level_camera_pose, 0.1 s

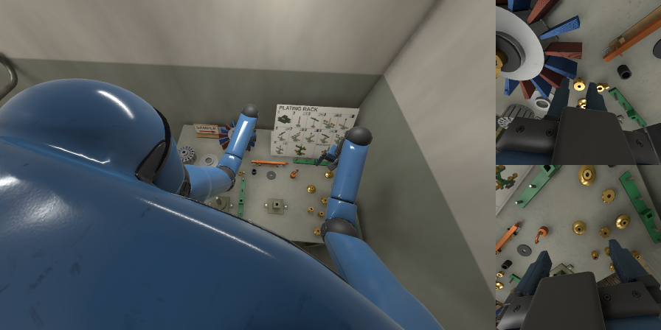R 365 672 347, 0 100 0, 83 0 -56, 94. L -19 757 530, -13 99 -8, 56 0 -83, 30. Base. Camera 1723, 0 88 48, 100 0 0
R591668337500600500583500444094 L495689382487599492556500417030 B500500500

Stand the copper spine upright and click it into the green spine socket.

L502691380481598491543501410029
